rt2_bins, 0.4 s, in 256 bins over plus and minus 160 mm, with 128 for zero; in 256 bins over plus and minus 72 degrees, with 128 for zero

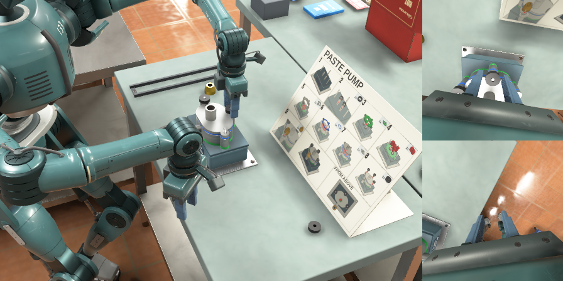R 537 -141 143, 0 0 -100, -7 -100 0, 37. L 498 234 133, 0 -1 -100, 65 -76 1, 42. Base. Camera 879 -829 1044, -28 68 -68, 92 38 0

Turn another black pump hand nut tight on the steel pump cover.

0 128 128 128 128 128 128 169 128 128 128 128 129 202 251 128 128 128
